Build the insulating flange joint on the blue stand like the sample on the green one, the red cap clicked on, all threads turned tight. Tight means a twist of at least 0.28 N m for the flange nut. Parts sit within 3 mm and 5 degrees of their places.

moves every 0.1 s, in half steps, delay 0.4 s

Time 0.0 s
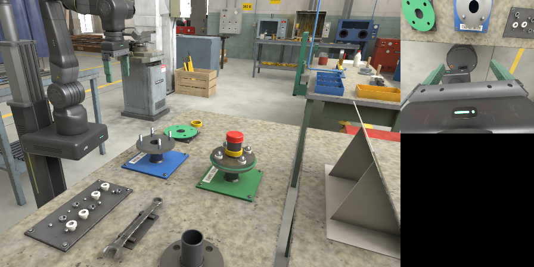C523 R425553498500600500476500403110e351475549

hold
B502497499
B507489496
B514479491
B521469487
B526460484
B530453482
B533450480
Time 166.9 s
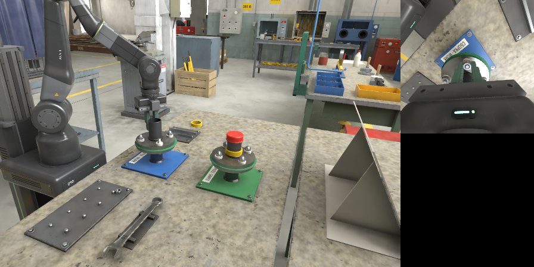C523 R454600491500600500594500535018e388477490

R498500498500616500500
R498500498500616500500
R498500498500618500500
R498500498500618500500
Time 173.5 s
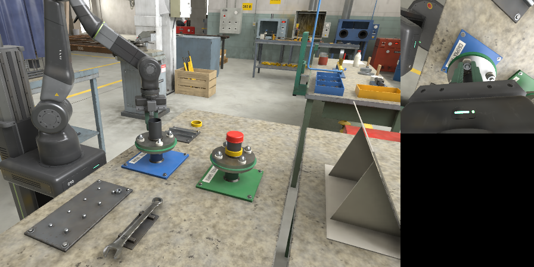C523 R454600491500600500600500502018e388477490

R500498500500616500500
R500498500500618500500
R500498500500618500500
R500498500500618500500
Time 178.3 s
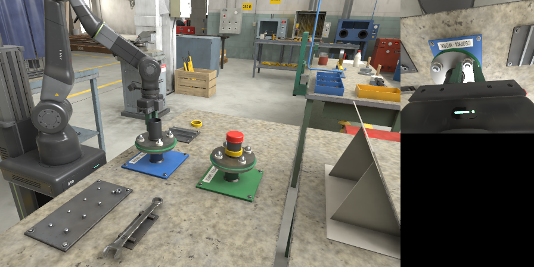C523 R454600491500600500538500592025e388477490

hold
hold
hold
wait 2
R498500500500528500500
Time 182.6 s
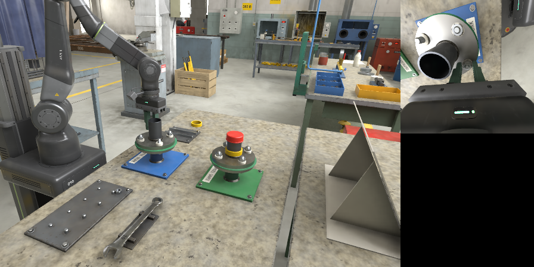C523 R455601491500600500405500532025e388478490

R500500500500384500500
R498500498500382500500
R498500498500382500500
R498498500500382500500
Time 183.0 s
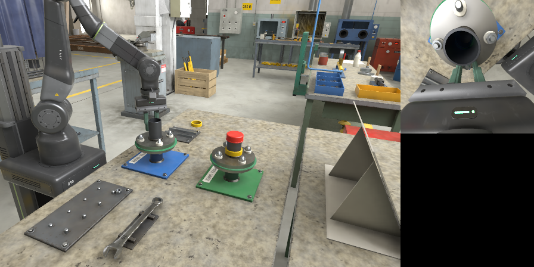C523 R454601491500600500416500445025e388477490

R500498500500384500500
R500500498500384500500
R500500498500382500500
R498500500500382500500
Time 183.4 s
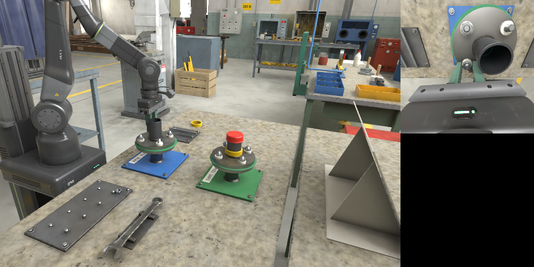C523 R454601491500600500491500400025e388477490

R498498500498382500500
R500498498498382500500
R500500498500384500500
R500500498500384500500
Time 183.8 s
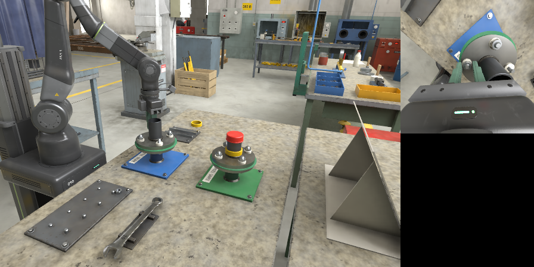C523 R454601491500600501572500431025e388477490

R498500500500382500500
R498500500500382500500
R500498498500392500500
R500498498502408500500
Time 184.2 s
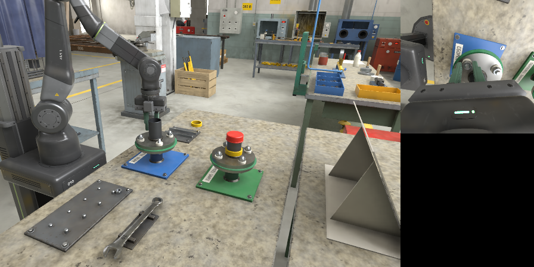C523 R454601491500600500599500513025e388478490

R498500500502438500475
R498500500500472500500
hold
hold
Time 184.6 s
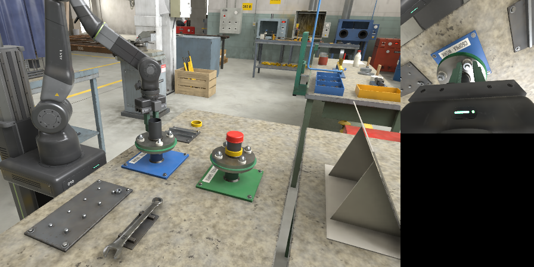C523 R454601491500600500556501583025e388477490

R500500498500526500500
R500500498500572500500
R500500498500602500500
R500500498500610500500
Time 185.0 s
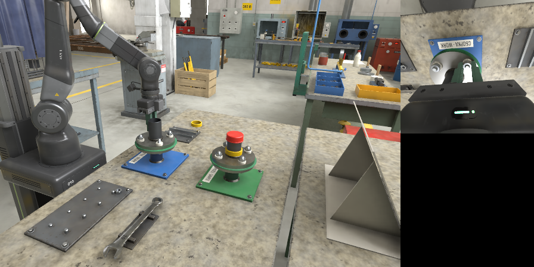C523 R454601491500600500538500593018e388477490

R500500498500612500500
R500500498500612500500
R500500498500612500500
R500500498500612500500
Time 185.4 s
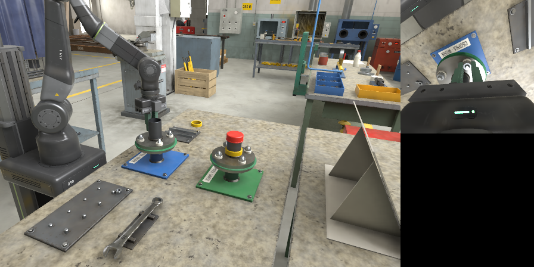C523 R454601491500600500582500558018e388478490

R498500498500612500500
R498500498500612500500
R498500498500612500500
R498500498500612500500
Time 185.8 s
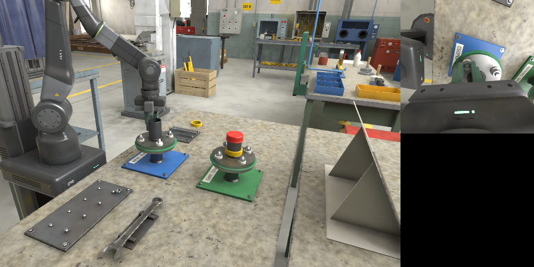C523 R454601491500600500597500476018e388478490

R498500498500604500500
R498498498500590500500
R498498498500564500500
R498498498500530500500
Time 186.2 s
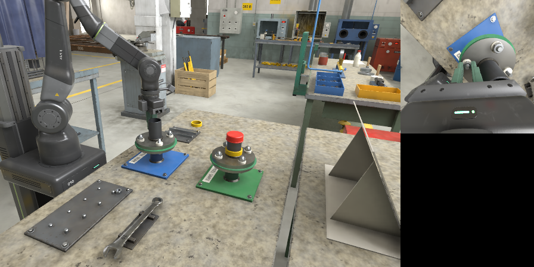C523 R455601491500600500545500411018e388478490

hold
hold
R498498500500530500500
R498498500500560500500
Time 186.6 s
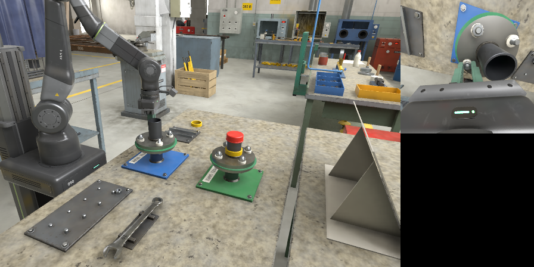C523 R455601491500600500489500401018e388478490

R498500500500572500500
R498500500500572500500
R498500500500572500500
R498500500500572500500
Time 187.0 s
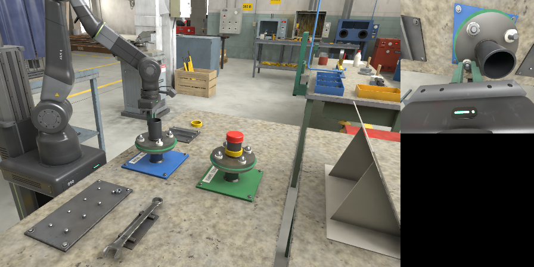C523 R455601491500600500472500404018e388478490

R498500500500562500500
R498498500500550500500
R498498500500546500500
R498498500500546500500
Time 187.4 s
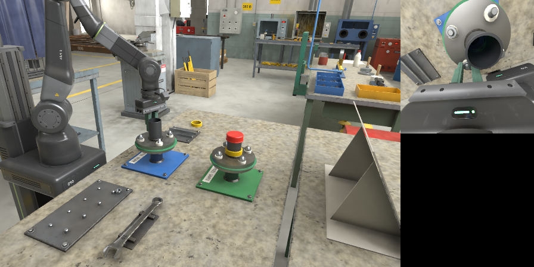C523 R455601491500600500426500433018e388478490

R498498500500546500500
R498498500502544500500
R498498500502534500500
R498500500500492500500
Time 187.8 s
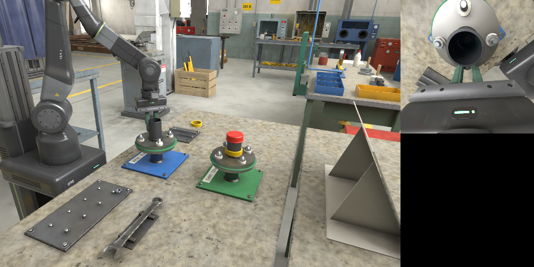C523 R454601491500600500406500467018e388478490

hold
hold
hold
hold
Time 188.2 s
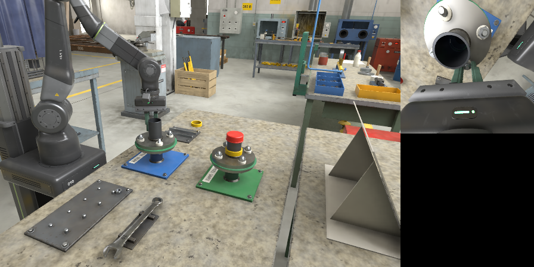C523 R454601491500600500400500491018e388478490

R498500498500526500500
R498500498500550500500
R498500498500540500500
hold
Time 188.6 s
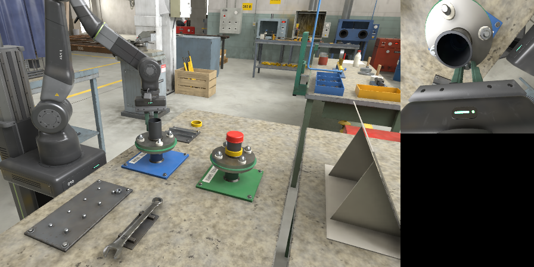C523 R454601491500600500401500484018e388478490

hold
R498498498500504500510
R498498498500504500506
hold
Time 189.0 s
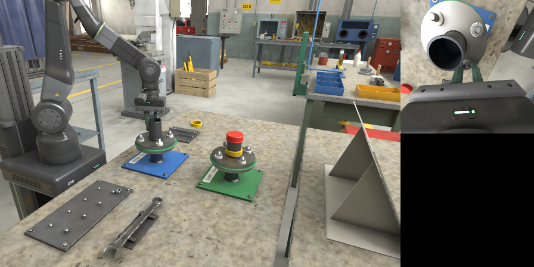C523 R454601491500600500400500507019e388478490

hold
hold
hold
R500496500
R498476500
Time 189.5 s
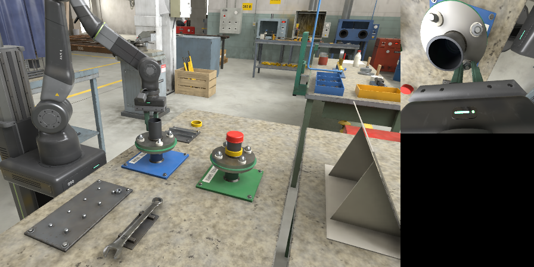C523 R454601491500600500400500508025e388477490

R489452498500496500500
R469438491500480500500
R452436478500462500500
R446454453500448500500
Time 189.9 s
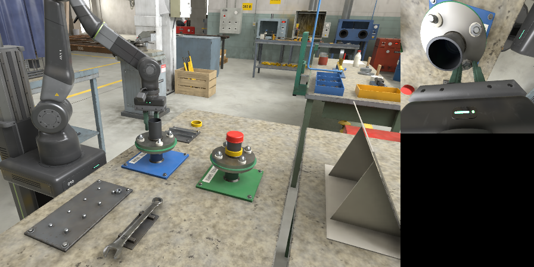C523 R454599491500600500400500509025e386477490

R448478426500438500504
R461502408498430500500
R471518398498422500500
R480530396498418502500
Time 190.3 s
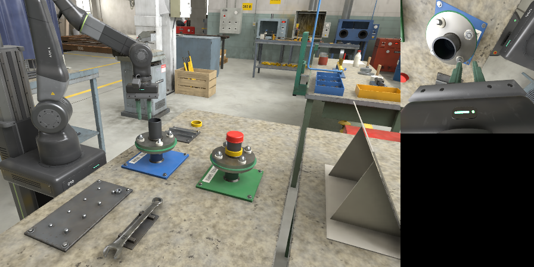C523 R445586486500600500402500482025e369475485

R487538396498416502500
R495544397498416500500
R497548396498420500500
R500552400498424500500
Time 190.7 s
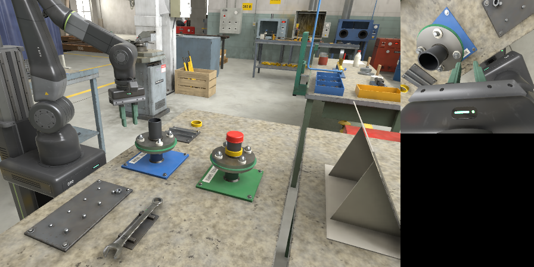C523 R438589465500600500427500431029e366475484

R503556403498432500500
R504566411498446500500
R505572423498460498500
R503568450498478498500
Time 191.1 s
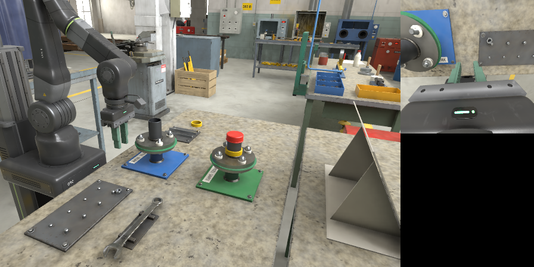C523 R437599443500600501480501402029e381476479

R501556475
R500540492
R500524498
R500512500
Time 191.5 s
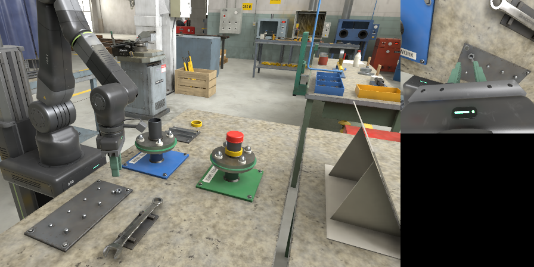C523 R437614427500600501511500401029e398481467

R500506502
hold
R498500500
R498500500
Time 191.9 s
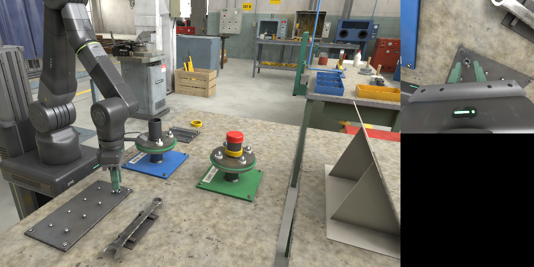C523 R438620425500600500511500401029e403484463

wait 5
R500498502
hold
R498500502
hold
R498508500500502500500
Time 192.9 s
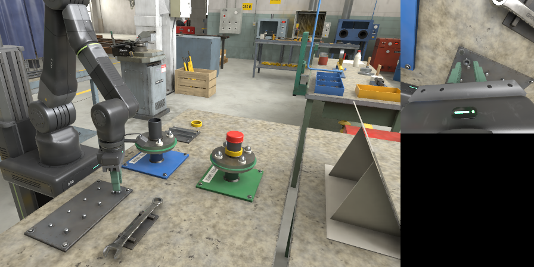C523 R438620426500600500511500401029e404484463

R500522500500504500500
R500528500500506500500
R498522502
R498510502500500500500
R498502500
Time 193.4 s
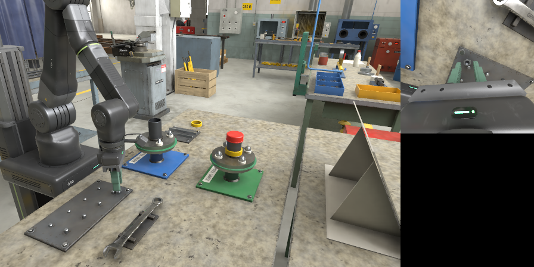C523 R438622426500600500510500400029e406485462

hold
hold
R498500502500500500471
hold
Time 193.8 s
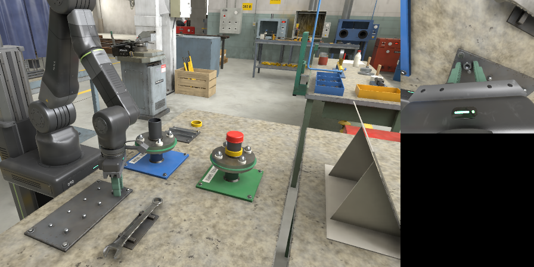C523 R438626426500600500508500400029e409487460

hold
R500498500
hold
hold
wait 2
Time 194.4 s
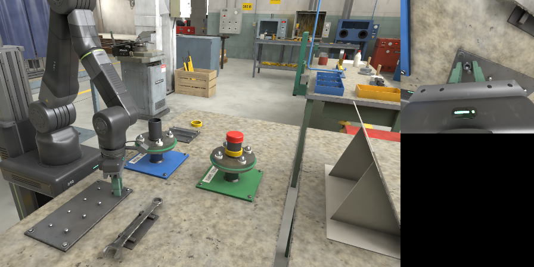C523 R438626426500600500508500400018e409487460

R498472502500498500500
R502444508500490500500
R511426522500460500500
R523418536500428500500
R526424541500414500500
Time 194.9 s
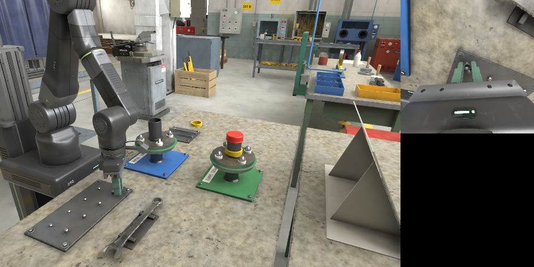C523 R438624426500600500509500400018e407485462

R526434543500410500500
R529442545500410500500
R529446545500410500500
R529452545502410500500
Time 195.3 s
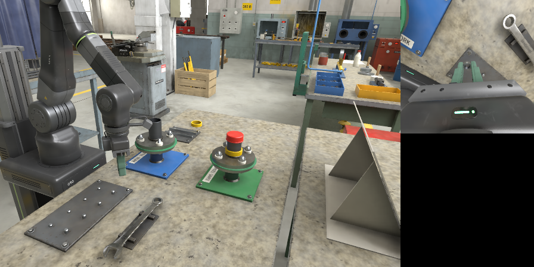C523 R442607432500600500553500415018e394479471

R531454544502410500500
R532456550500410500500
R535460556500410500500
R541470564500410500500
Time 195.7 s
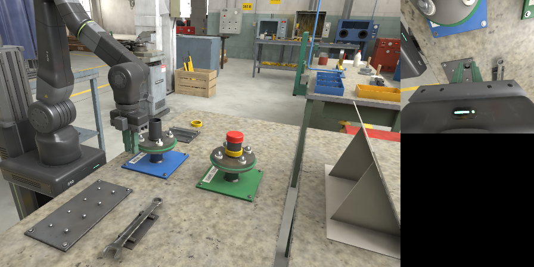C523 R449595442500600500595500469018e387477478

R545482570502416500500
R542508566502438500500
R535530554500464500500
R522538532500484500500
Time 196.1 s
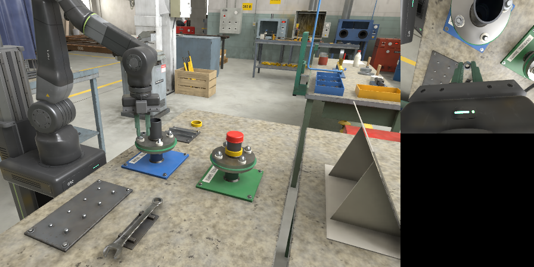C523 R457587454500600499593500537018e385477481

R507534511
R498522500
R498512498
R498506500
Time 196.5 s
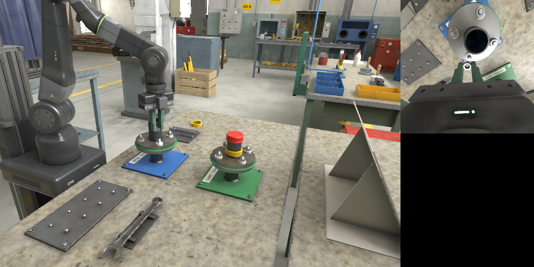C523 R465591466499600499576501565018e392478484

R498504500
hold
hold
hold
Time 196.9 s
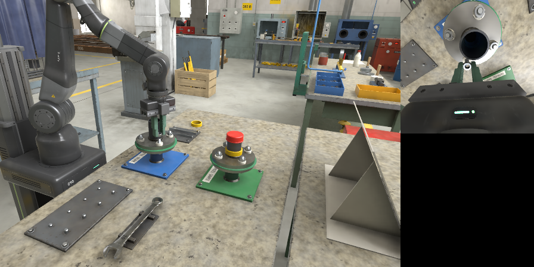C523 R465595466500600500576500565018e395479484

hold
hold
R498498498
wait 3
R498510498
R498522498
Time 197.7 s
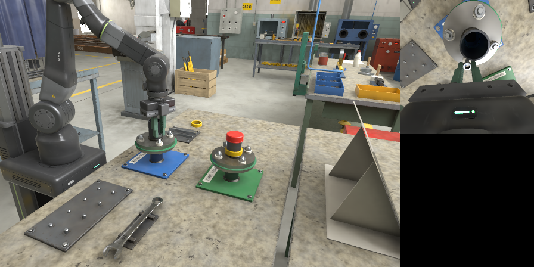C523 R465595466500600500576500565018e395479483

R500522500
R500516500
R500508500
hold
hold
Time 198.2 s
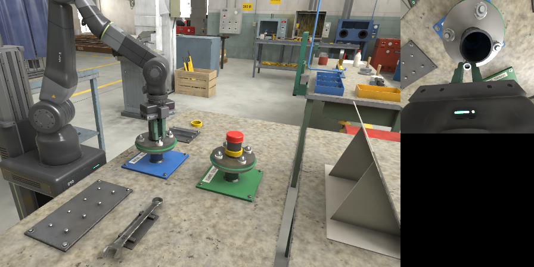C523 R465599466499600500576501565018e397480483

R498502500500548498500
R498504500500596498500
R498504500502612500500
R500502500502614500500
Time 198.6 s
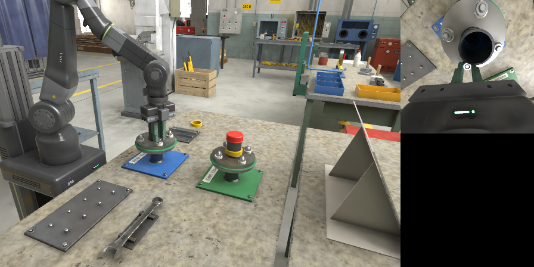C523 R465599466500600500576500565018e398480483

R500502500500614500500
R500502500500614500500
R500502500500614500500
R500502500500614500500
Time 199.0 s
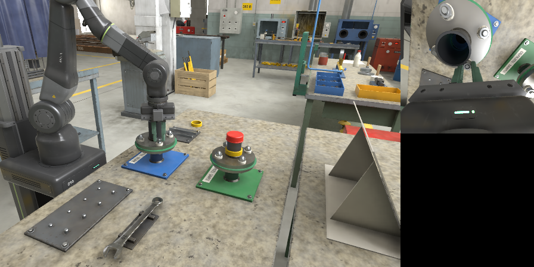C523 R465600466500600500600500492018e398480483

R500502500500614500500
R500502500500614500500
R500502498500614500500
R500502498500614500500
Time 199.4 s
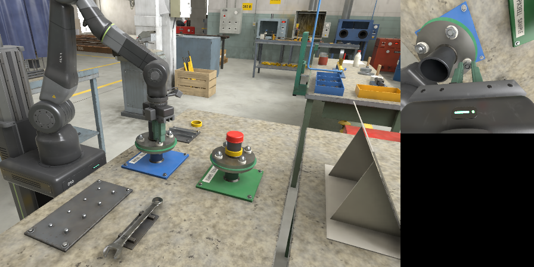C523 R465600466500600500559500419018e398480483

R500502498500614498500
R500502498500614498500
R498502498500614500500
R498502498500616500500
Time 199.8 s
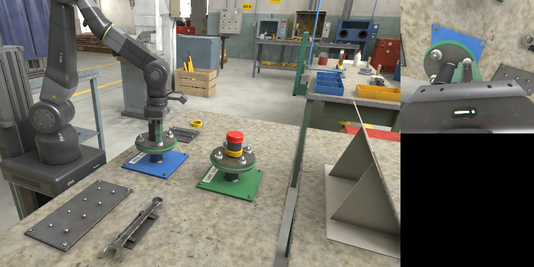C523 R465600466500600500477500403018e398480483

R498502498500616500500
R498502498500614500500
R498502498500614500500
R498502498500614500500
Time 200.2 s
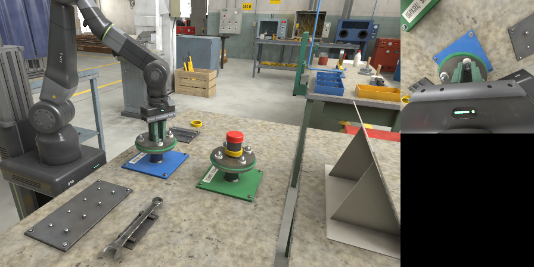C523 R465600466500600500411500455018e398480483

R498502498500614500500
R498502498500612500500
R498502498500600500500
R498502498500580500510
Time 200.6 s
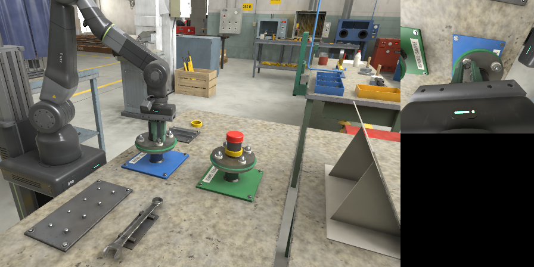C523 R465600466500600500408500538018e398480483

R498502498500546500507
R498502498500516500500
hold
hold
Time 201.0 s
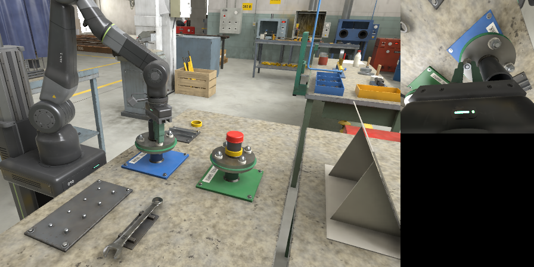C523 R465600466500600500457500590018e398480483

hold
R500498500500492500500
R500498500500452500500
R500496500500406500500
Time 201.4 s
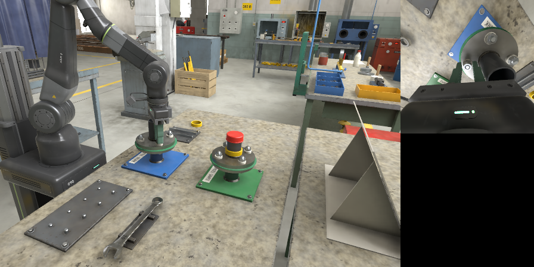C523 R465600466500600500464499593025e398480483

R498496500500386498500
R498498500500384498500
R498500500500384500500
R498500500500382500500
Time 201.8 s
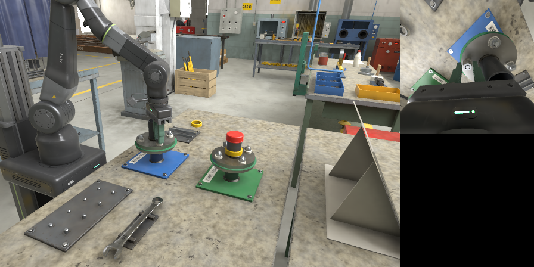C523 R465600466499600500432499574025e398480483

R500500500500382500500
R498498500500382500500
R498498498500382500500
R498500498500384500500
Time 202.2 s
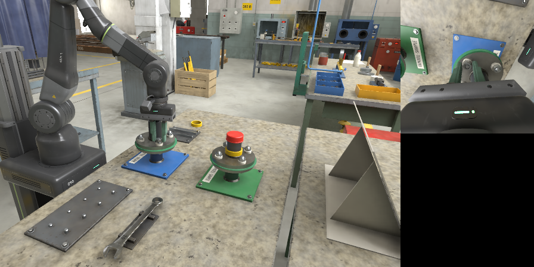C523 R465600466500600500400500493025e398480483

R500500500500384500500
R500498500500382500500
R498498500500382500500
R498500500500384500500
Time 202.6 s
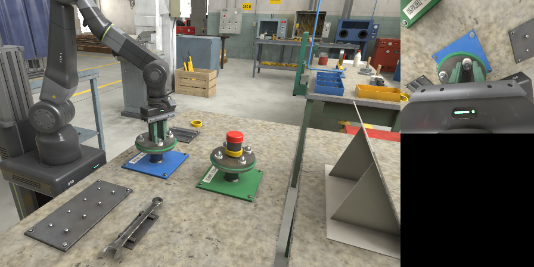C523 R465600466500600500443500418025e398480483

R498500500500384500500
R498500500500382498500
R498498500500382498500
R498498498500382500500
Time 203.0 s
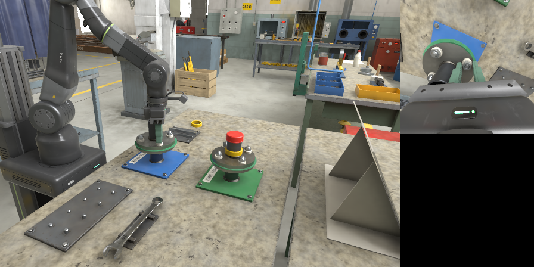C523 R465600466500600500529500404025e398480483

R500500498500382500500
R500500500500384500500
R498498500500384498500
R498498500500386498500
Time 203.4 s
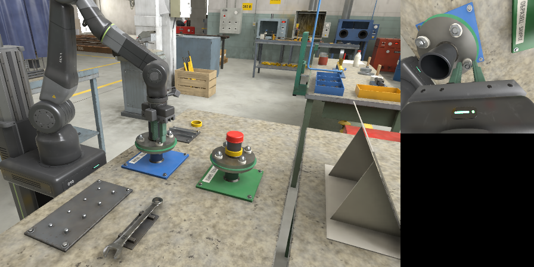C523 R465600466500600500593500463025e398480483

R498500500500400500500
R498500500500420500475
R500498498500454500500
R498498498500484500500
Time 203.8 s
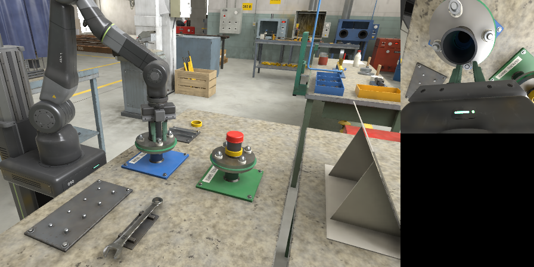C523 R465600466500600500588500548025e398480483

R498500500
hold
hold
R498500500500508500500
